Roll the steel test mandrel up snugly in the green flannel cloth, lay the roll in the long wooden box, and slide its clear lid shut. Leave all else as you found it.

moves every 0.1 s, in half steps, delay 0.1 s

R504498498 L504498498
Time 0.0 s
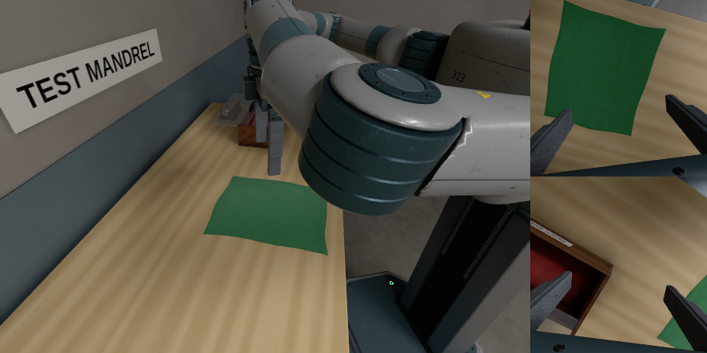C535 R513591475500600500520500402128e563536542 L501578384500600500520500402128e522524303

B497495500
B491484500
R504498503 B485473500
B482469500
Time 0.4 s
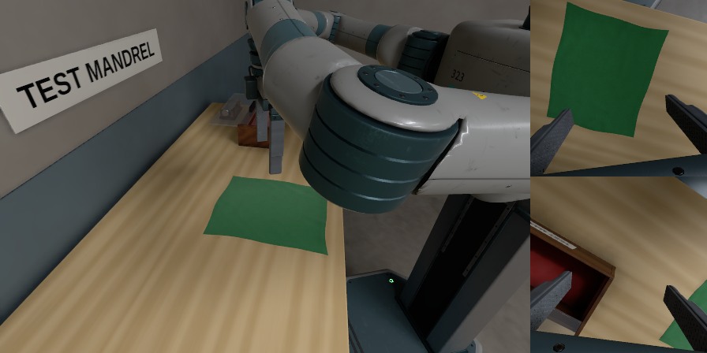C535 R515591480500600501520501402128e565536549 L503578389500600501520500402128e524524309

B485474500
B493487500
hold
hold
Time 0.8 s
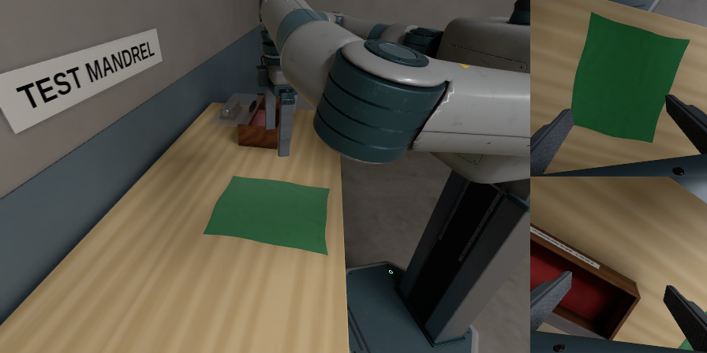C535 R518592490500600499520499402128e567536556 L506578399500600499520499402128e527524316

hold
hold
hold
hold
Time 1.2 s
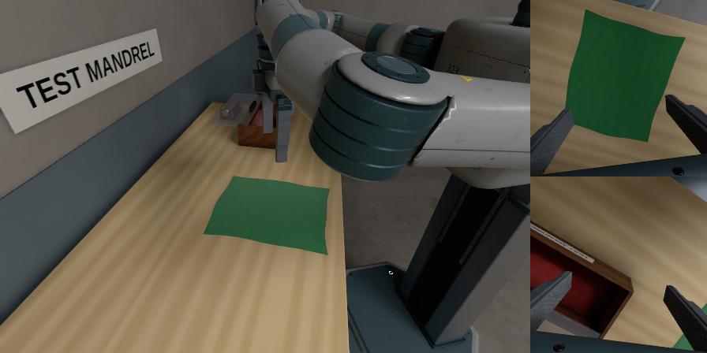C535 R517591489500600500520500402128e567536556 L506578398500600500520500402128e526524317

hold
hold
hold
hold
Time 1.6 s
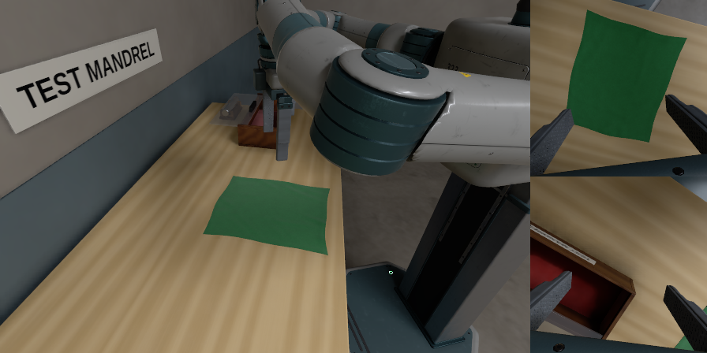C535 R517591488500600500520500402128e567536556 L505578397500600500520500402128e527524316

hold
R498498505500508500497 L507498483
R494498510500518500500 L511498461
R483500520500536500493 L520498425
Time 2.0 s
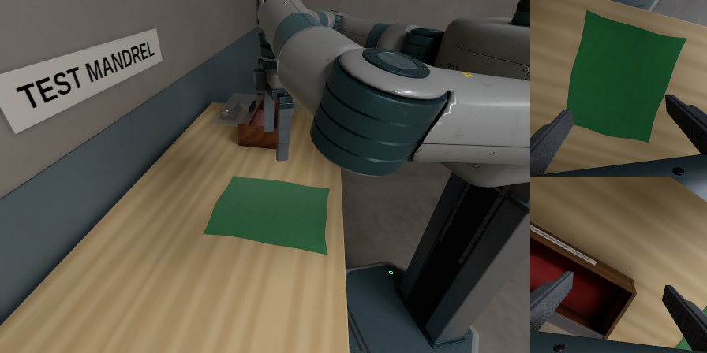C535 R517592490500600500517500401125e567536556 L506578396500600500520500402128e527524314

R477500530500552500485 L530498395
R472502541500564500500 L534498373e543492382
R470502547500570500492 L538498362e557476370
R466502549501574502500 L539498357e565482368
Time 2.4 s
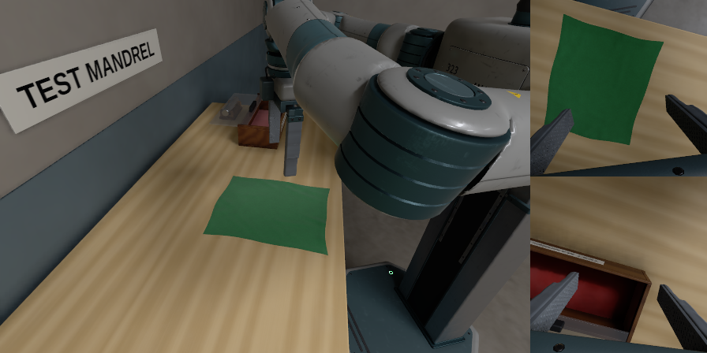C535 R512592495501600500486500401102e569537557 L510578378500600500520500402128e533524297

R466502549501574502493 L539498357e570496373
R465502549503574501500 L541498356e576506376
R465502549502574499492 L539498357e580512383
R466504549502574499500 L538498355e588512386
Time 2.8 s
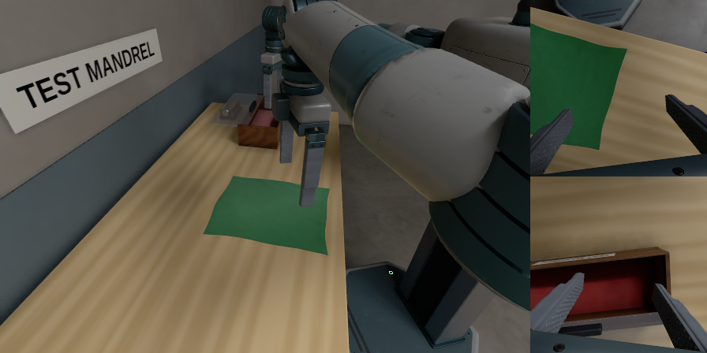C535 R507593503500600500447500415087e571537557 L516578355500600500520500402128e545523276

R466502549501574502492 L539498357e594514389
R466502549501574502500 L541498356
R466502549501574502492 L541498356
R466502549501574502500 L540500354
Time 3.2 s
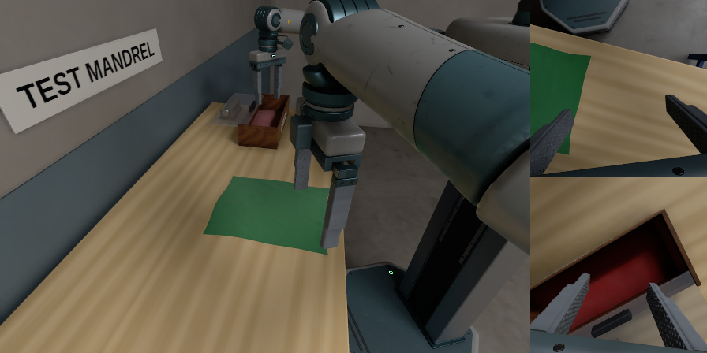C535 R501593511500600500418500443071e571537558 L521578333500600501520501402128e561526258

R465504547501574502493 L538500355
R464502548501574502500 L539500357e616516423
R465502549500574500492 L539500364e611514435
R466502549502574499500 L532498387e590508452
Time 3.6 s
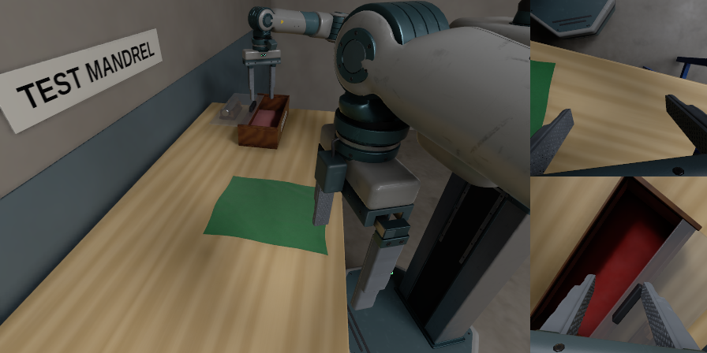C535 R495594519500600499402500481056e570538557 L527578310500600501520501402128e579529245

R469502545502570499500 L525498416
R474502538503556501500 L515498450
R480502528501542502500
R488500517501524502500
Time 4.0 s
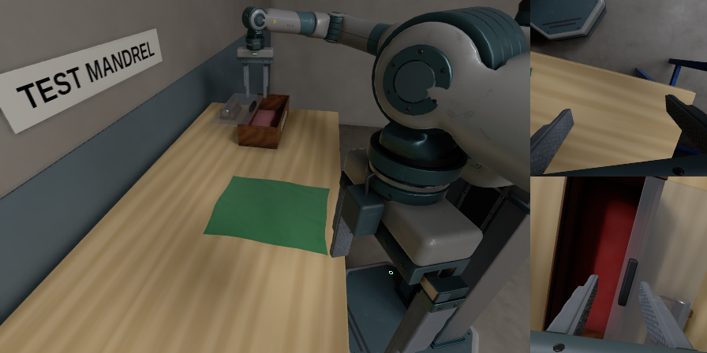C535 R490595526501600500401501515056e569538557 L529578300500600500520500402128e588530241

R497498508501512502497
hold
hold
R502498499
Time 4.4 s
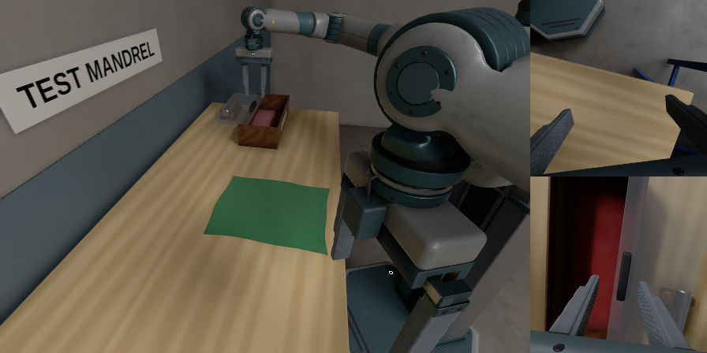C535 R490595527500600500402500520053e569538557 L530578299500600500520500402128e588530241

R502498499500500500500
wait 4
R504496498 L504498498
R504494498 L505498497
hold
R504496498
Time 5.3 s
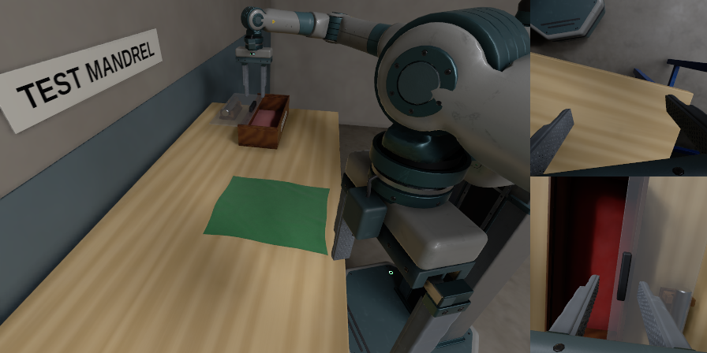C535 R490595527500600500402500520053e569538557 L530578299500600500520500402128e588530241

hold
hold
R503514496
R504532496
R510550493
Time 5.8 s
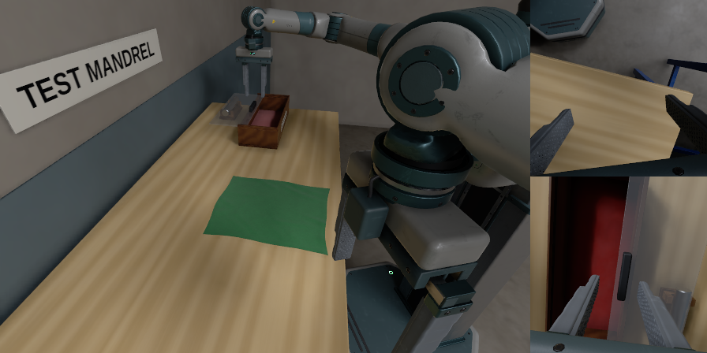C535 R490596526500600500402500520053e569538557 L530578299500600500520500402128e588530241

R518556491500498500500
R535544489
R550524488
R567508486
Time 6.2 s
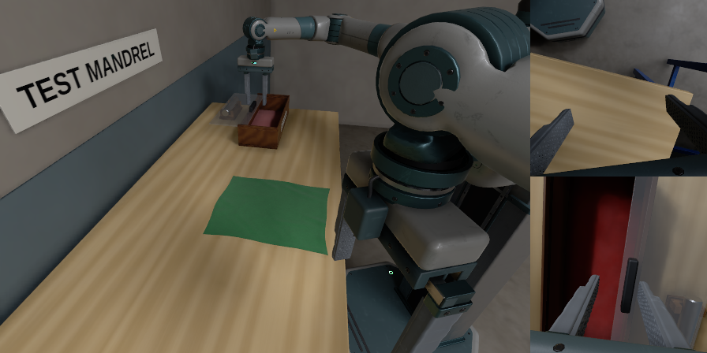C535 R493604525500600500402500519054e572539558 L530578299500600500520500402128e588530241

R576502486
R570500487
R555496490
R530482494
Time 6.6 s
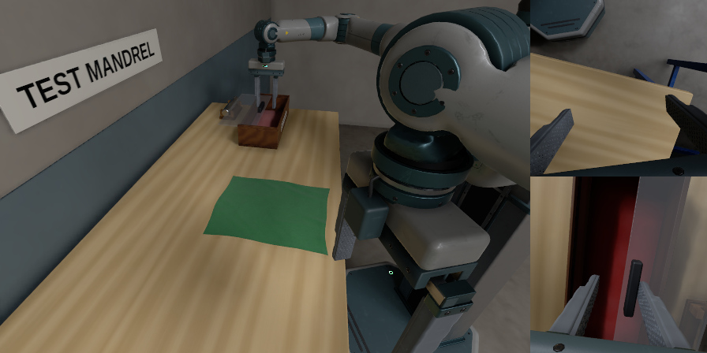C535 R503605523500600500402499519054e581539560 L530578299500600500520500402128e588530241

R508466498
R479450515
R453446535
R426460558
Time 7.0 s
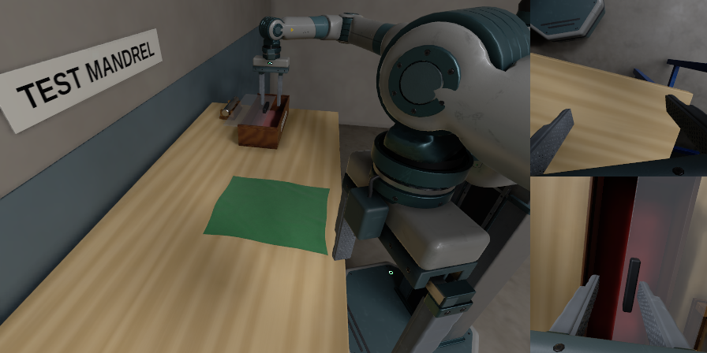C535 R504600524500600500402500519053e580538560 L530578299500600500520500402128e588530241

R408478576
R397492588
R391498595501502502500e420496471 Le500500500
R390498596e414494463
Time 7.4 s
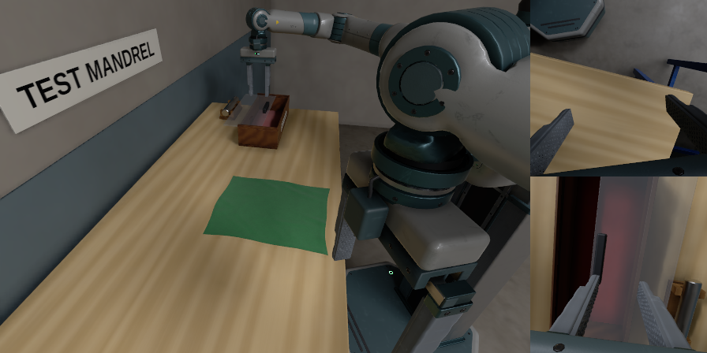C535 R489596536501600499402501519053e569538557 L530578299500600500520500402128e588530241

R391498598e407490458
R391498595
R397498593
R415498575
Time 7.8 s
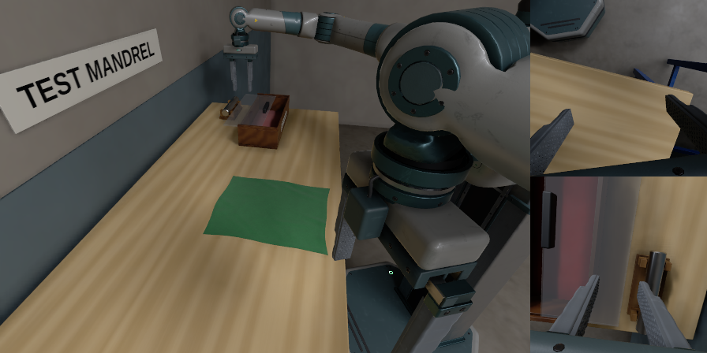C535 R472596551501600498402501520053e554537550 L530578299500600500520500402128e588530241

R437498557
R464498534
hold
hold
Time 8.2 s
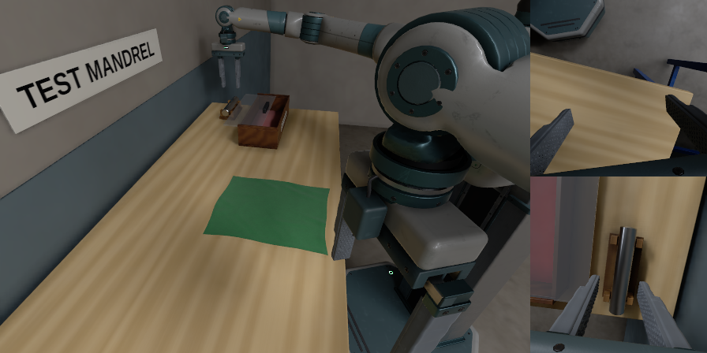C535 R462597560501600499402501520053e545536544 L530578299500600500520500402128e589530240

hold
hold
hold
R502510499
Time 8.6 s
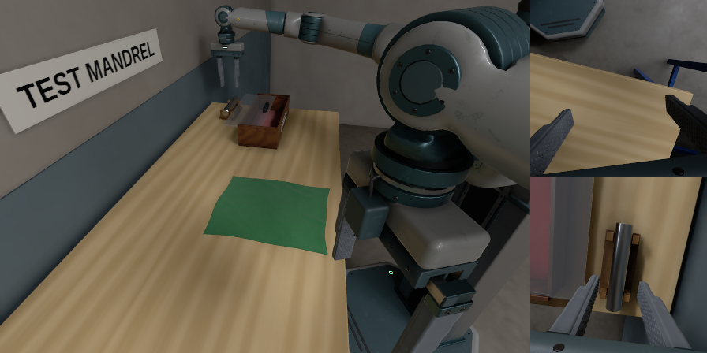C535 R461597561500600500402500520053e545536544 L530578299500600500520500402128e589530240

R501526497
R502556495
R502580495500498500500
R502594495
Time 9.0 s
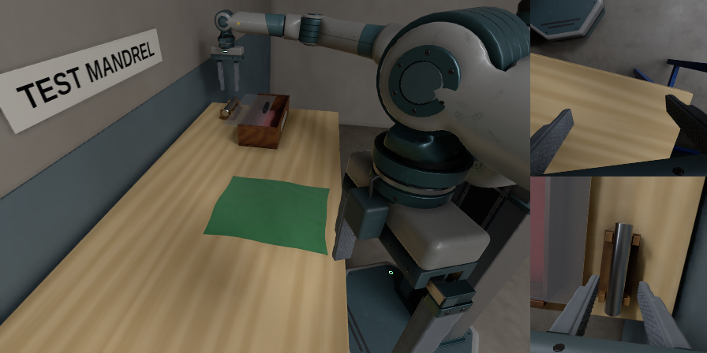C535 R461604560500600500402500520053e545539544 L530578299500600500520500402128e589530240

R501592497
R501576497
R501556497
R503534496
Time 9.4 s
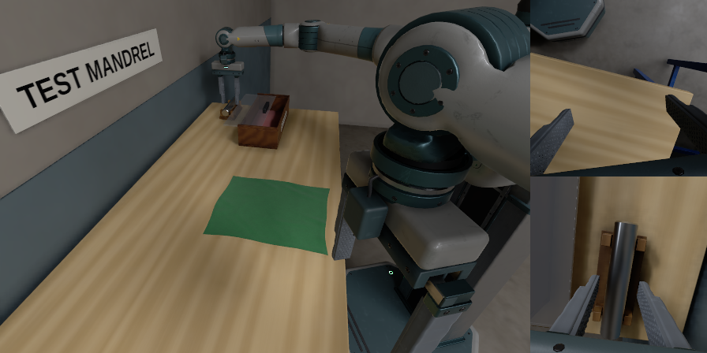C535 R461618560500600500402500519053e544544544 L530578299500600500520500402128e589530240

R504516498
R504506498
hold
hold
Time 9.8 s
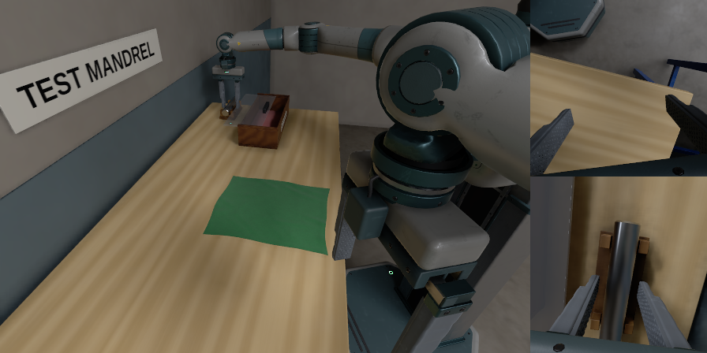C535 R461620560500600500402500519053e544544544 L530578299500600500520500402128e589530240

R502496499500500500460
R502496499500500500460
R502496499500500500466
hold
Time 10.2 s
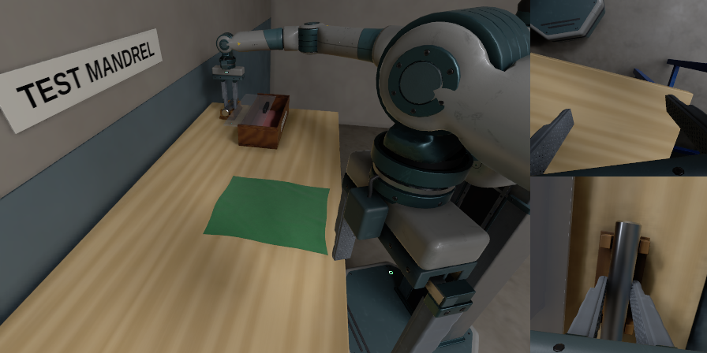C535 R461620560500600500402501519032e544544544 L530578299500600500520500402128e588530241

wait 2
R502482499
R502464499
R501430497
R506396495501500502500
R519368484
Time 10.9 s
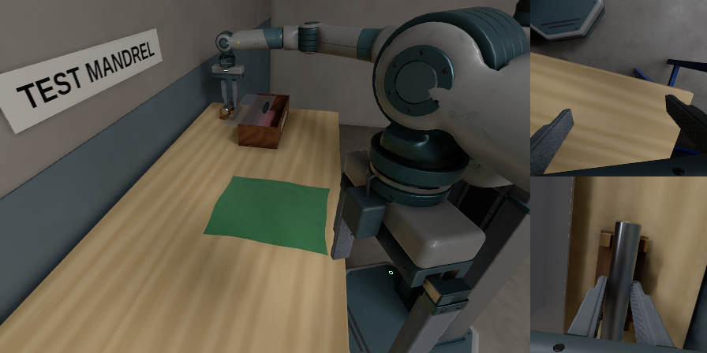C535 R461616560501600500402501519032e545542544 L529578300500600500520500402128e589530240

R537368472
R561394453
R585430437
R602460423
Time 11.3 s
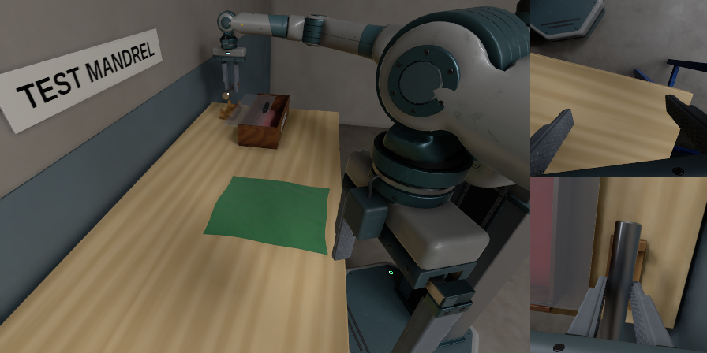C535 R466598556500600501402499519032e553538550 L530578299500600500520500402128e589530240

R610478417
R615486413
R617490412
R617490412
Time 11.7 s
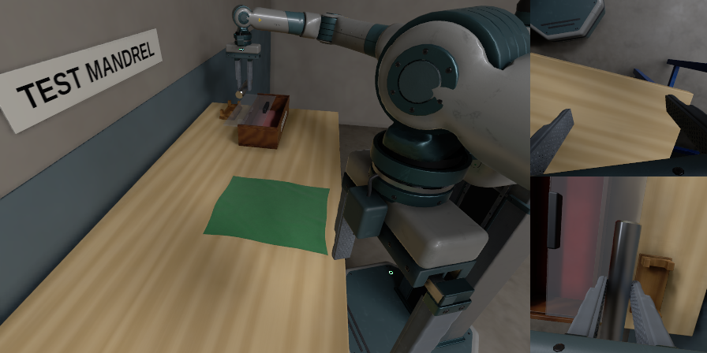C535 R483595543499600501402499519032e569538557 L530578299500600500520500402128e589530240

R615492413
R614492415
R607492419
R589492432
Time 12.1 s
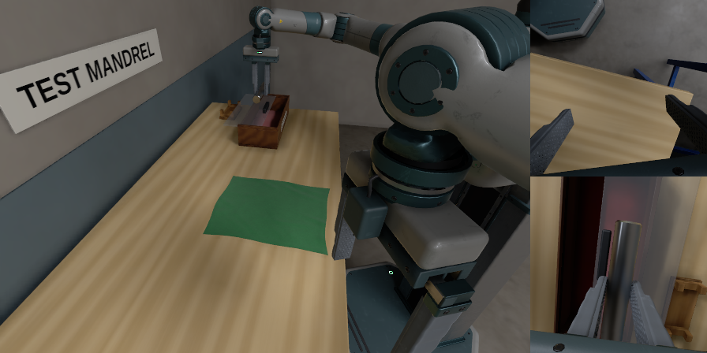C535 R500595530499600501402499519032e581538560 L530578299500600500520500402128e589530240

R566492449
R541492470
R521492485499500498500
R510492493
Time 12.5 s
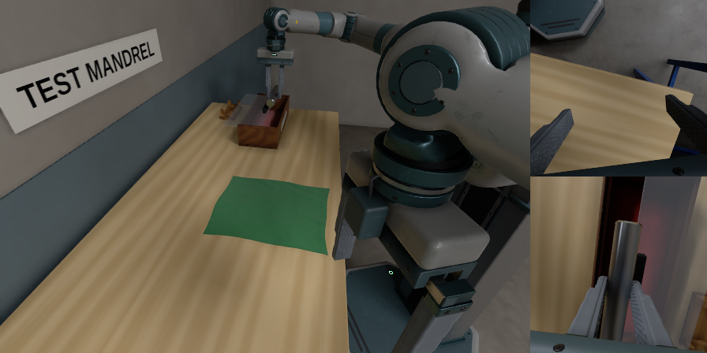C535 R510595523499600500402499519032e585538561 L530578299500600500520500402128e588530241

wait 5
R503490496
hold
hold
R505504497
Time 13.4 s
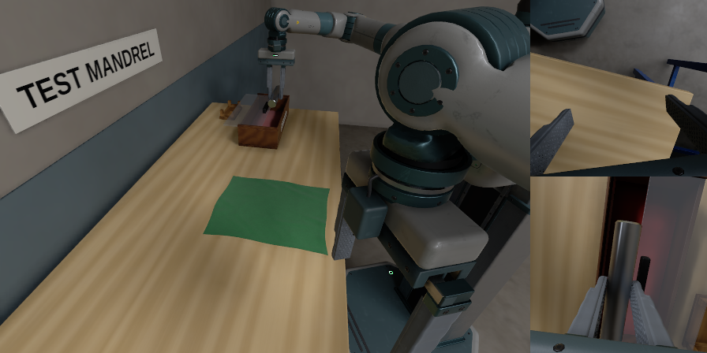C535 R510595522500600500402500519032e585538561 L530578299500600500520500402128e588530241

R505518497
R505536497
R502544499
R491536500
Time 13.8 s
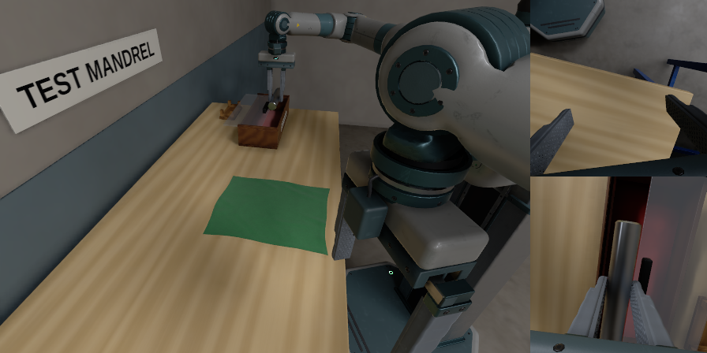C535 R510600522500600500402500519032e585538561 L530578299500600500520500402128e588530241

R477520503
R460504505
R450496507
R446494509
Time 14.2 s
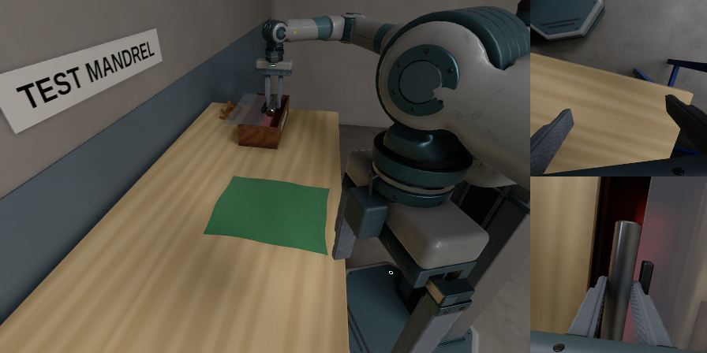C535 R506604523500600500402500519032e581539561 L530578299500600500520500402128e588530241

R450492507
R458492506
R469492505 L504498498
hold
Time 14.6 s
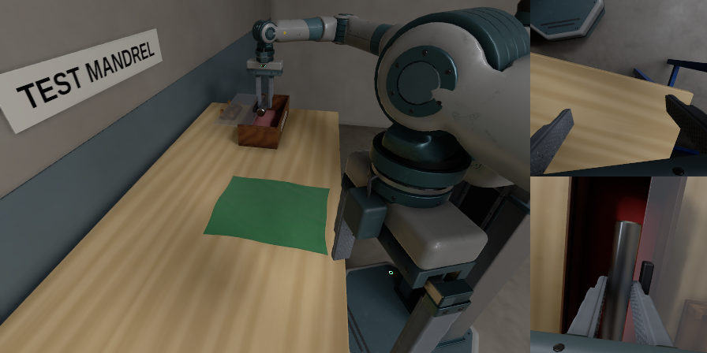C535 R498605524500600500402500519032e575539559 L530578299500600500520500402128e588530241

hold
R499490498
hold
hold
R507474492
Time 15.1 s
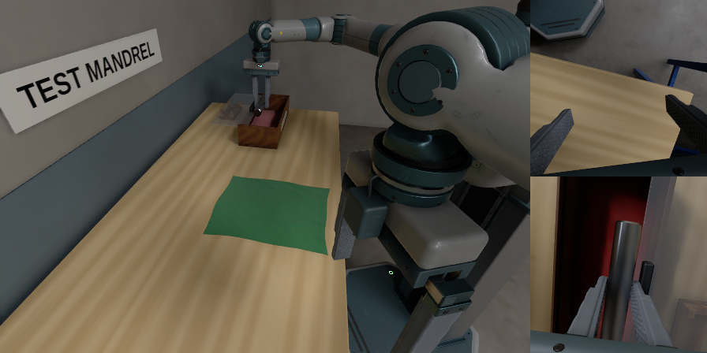C535 R496605525500600500402500519032e574539559 L530578299500600500520500402128e588530241

R511460481
R515444454
R517442427
R513454393
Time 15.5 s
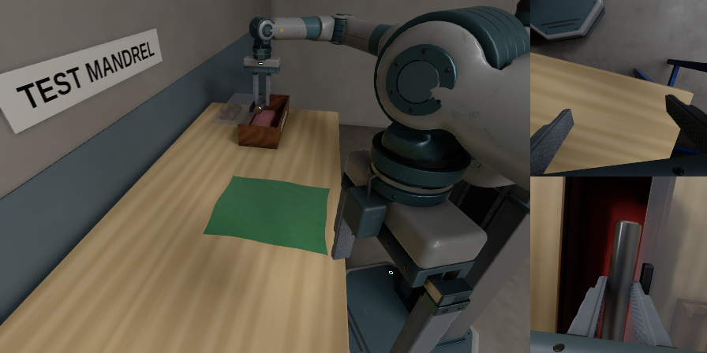C535 R498600521500600500402500519032e573539558 L530578299500600500520500402128e588530241

R505470369
R501482356500500500500
R498488351
R498488351e395500448
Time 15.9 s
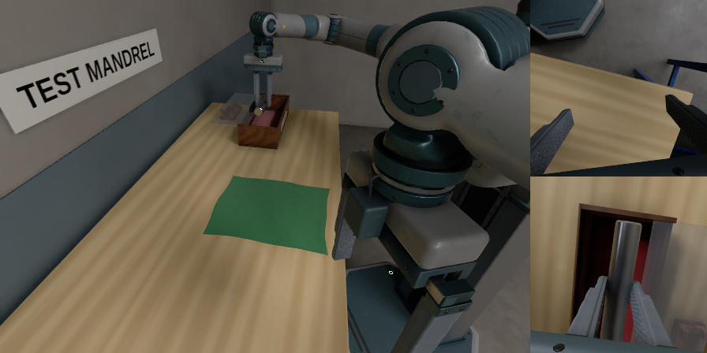C535 R498597501500600501402500519032e561539553 L530578299500600500520500402128e588530241

R499490348e391500441
R499490348e392500434
R502492349e390502424
R504492350e390500417
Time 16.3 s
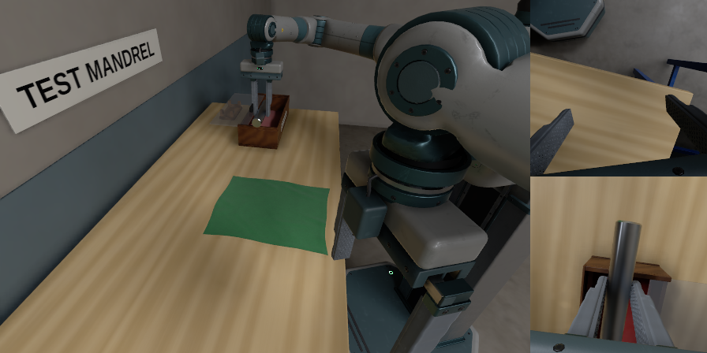C535 R497596478500600501402500519032e544540544 L530578299500600500520500402128e588530241

R509494350e393500409
R516498351e397500402
R523502351e402504395
R530504352500502500500e405504393
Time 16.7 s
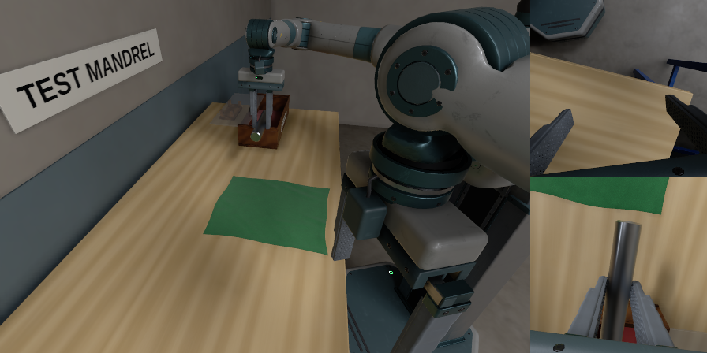C535 R498597454500600501402500519032e528540529 L530578299500600500520500402128e588530241

R536506354e412506383
R538508355e416510379
R539510357e423510375
R541512356e429512370
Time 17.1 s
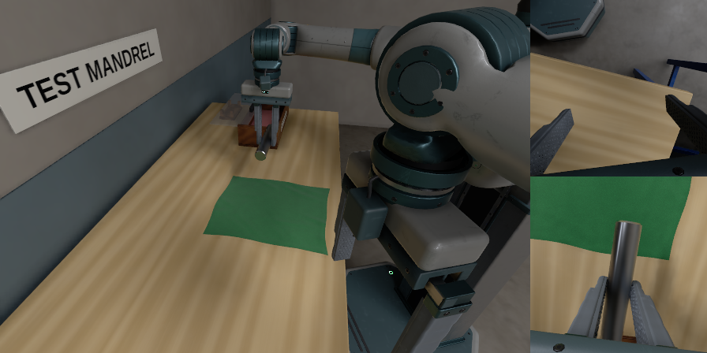C535 R502599431500600501402500521032e514541510 L530578299500600500520500402128e588530241

R539510357498502501500e437510362
R540510358e445510360
R539510366e454510362
R533506389e467510387
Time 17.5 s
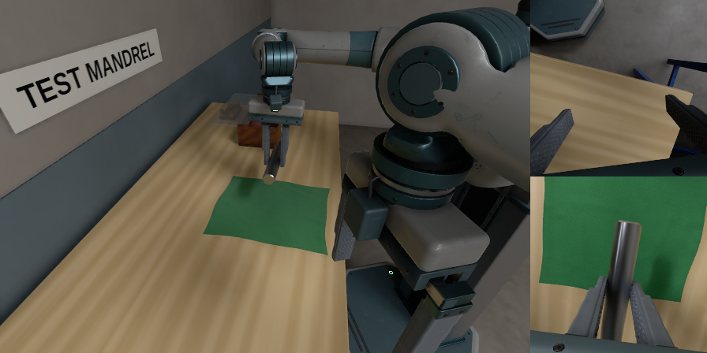C535 R508603408500600501402500521032e504543488 L530578299500600500520500402128e589530240

R525502418e479508414
R518498452e488504454
R510496479e495500480
Re498496492
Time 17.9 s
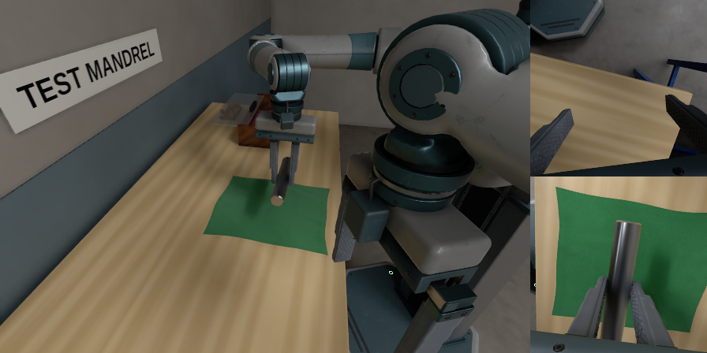C535 R512604394500600501402500521032e501544478 L530578298500600500520500402128e589530240

hold
hold
hold
hold
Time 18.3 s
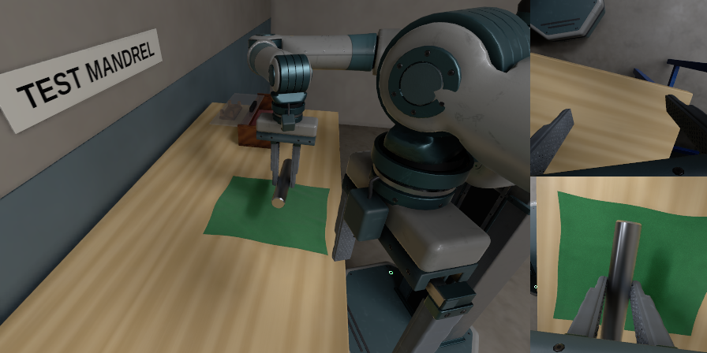C535 R512604394500600500402500521032e501544477 L530578299500600500520500402128e589530240

hold
R502492504
R501492506
R502492508
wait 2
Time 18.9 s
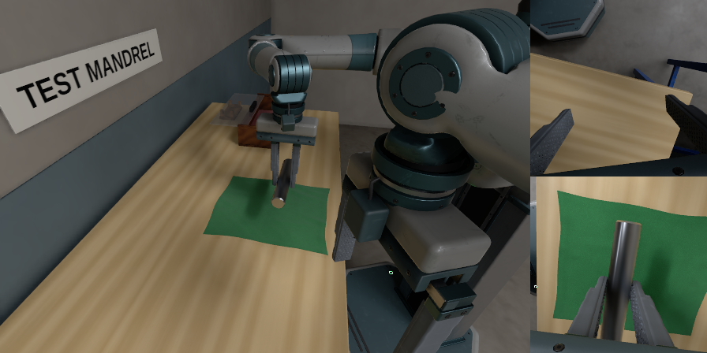C535 R512605394500600500402500521032e501544478 L530578299500600500520500402128e589530240

hold
R501506502
R501524502
R501556502
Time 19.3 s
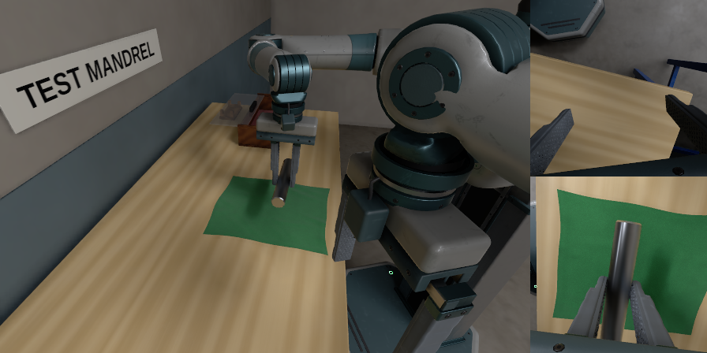C535 R512605395500600500402500521032e502545478 L530578299500600500520500402128e589530240

R501580502
R501584502
R503574501
R504552503
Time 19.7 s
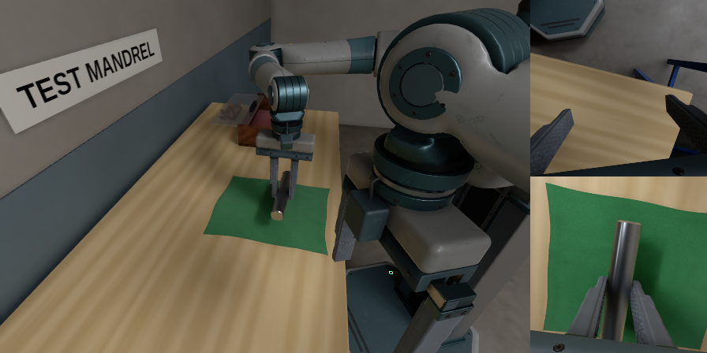C535 R511618394500600500402500521032e502554478 L530578299500600500520500402128e589530240

R504536503
R503518501
hold
hold
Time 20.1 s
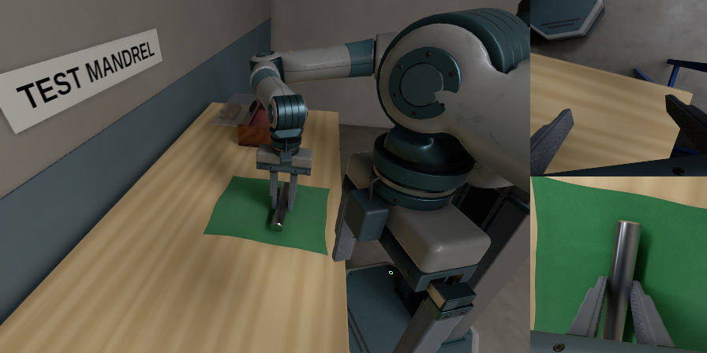C535 R511625394500600500402500521032e503557478 L530578299500600500520500402128e589530240

hold
hold
R502498504500500500524
hold
hold
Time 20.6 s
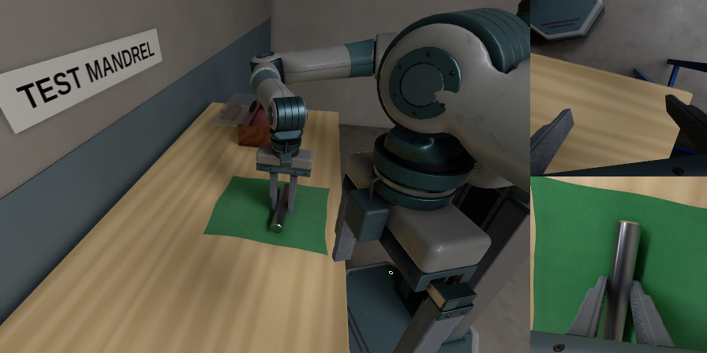C535 R511625394500600500402500521049e503557479 L530578299500600500520500402128e589530240

hold
R501494502
R501480502
R511458499
